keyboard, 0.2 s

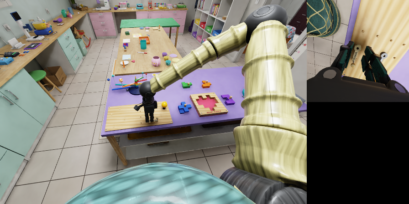R -28 620 449, 0 100 0, -14 0 99, 34. Base. Camera 678, 0 73 68, 100 0 0

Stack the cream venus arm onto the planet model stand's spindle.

> f23 s1
